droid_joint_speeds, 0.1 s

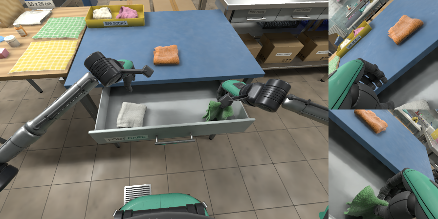R joints 23 73 -38 125 30 -51 53, 470 -263 811, 11 2 -99, 99 10 11, 5, tips 16 30 126, 20 51 122, 5 50 119, -12 54 121, -28 49 110. L joints 44 31 -47 110 16 -77 47, 553 79 855, 15 -2 -99, -98 9 -15, 37, tips 15 -21 124, 21 -73 125, 4 -73 125, -12 -73 122, -28 -75 109. Torso joints 227. Base. Head -5 47. Camera 136 -13 1267, 57 -5 -82, -8 -100 1

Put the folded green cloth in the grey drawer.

[0.11, -0.18, -0.08, -0.22, 0.19, -0.08, -0.25, 1.00, 0.000, 0.000, 0.000, 0.000, 0.000, 0.000, 0.000, 0.000, 0.000, 0.000, 0.000, 0.000, 0.000, 0.000, 0.000, 0.00, 0.00, 0.00, 0.00, 0.00, 0.00, 0.00, 0.62, 0.000, 0.000, 0.000, 0.000, 0.000, 0.000, 0.000, 0.000, 0.000, 0.000, 0.000, 0.000, 0.000, 0.000, 0.000, 0.000, 0.000, 0.000, 0.00, 0.00, 0.00]
